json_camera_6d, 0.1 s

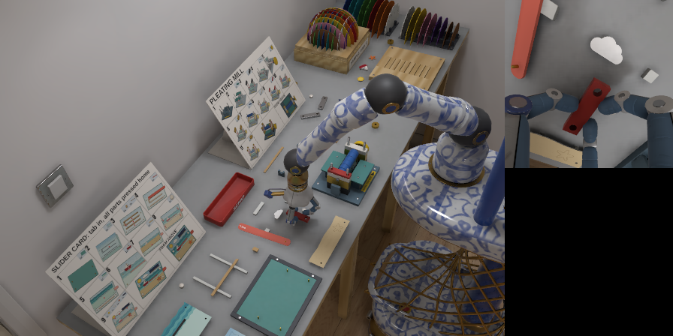R 148 152 1566, 9 67 73, 50 -67 55, 24, tips 0 -22 132, 16 11 131, -16 11 131. Base. Camera 1290, -9 -67 -73
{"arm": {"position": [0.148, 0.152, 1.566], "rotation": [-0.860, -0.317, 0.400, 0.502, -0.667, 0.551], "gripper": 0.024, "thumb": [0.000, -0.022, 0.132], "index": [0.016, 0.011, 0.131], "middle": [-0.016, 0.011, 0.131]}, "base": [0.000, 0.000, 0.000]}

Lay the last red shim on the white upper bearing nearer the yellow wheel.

{"arm": {"position": [0.155, 0.107, 1.538], "rotation": [-0.860, -0.316, 0.401, 0.502, -0.668, 0.550], "gripper": 0.010, "thumb": [0.000, -0.018, 0.131], "index": [0.014, 0.009, 0.130], "middle": [-0.014, 0.009, 0.130]}, "base": [0.000, 0.000, 0.000]}
